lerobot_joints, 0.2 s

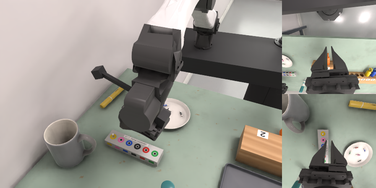R joints -5 54 55 71 105 -83, 527 -428 62, -4 -26 -97, -98 20 -2, 14. L joints 51 31 80 68 90 52, 272 -19 110, 0 -1 -100, -1 100 -1, 14. Camera 862 -247 489, -70 -28 -66, -35 94 -3
{"right_j1.pos": -5.0, "right_j2.pos": 54.1, "right_j3.pos": 55.4, "right_j4.pos": 71.2, "right_j5.pos": 105.1, "right_j6.pos": -83.0, "right_grip.pos": 19, "left_j1.pos": 51.1, "left_j2.pos": 30.9, "left_j3.pos": 80.1, "left_j4.pos": 68.3, "left_j5.pos": 89.8, "left_j6.pos": 51.8, "left_grip.pos": 18}

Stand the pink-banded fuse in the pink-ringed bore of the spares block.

{"right_j1.pos": -7.4, "right_j2.pos": 52.3, "right_j3.pos": 54.9, "right_j4.pos": 73.2, "right_j5.pos": 95.2, "right_j6.pos": -72.6, "right_grip.pos": 19, "left_j1.pos": 51.1, "left_j2.pos": 30.9, "left_j3.pos": 80.1, "left_j4.pos": 68.3, "left_j5.pos": 89.8, "left_j6.pos": 51.8, "left_grip.pos": 18}
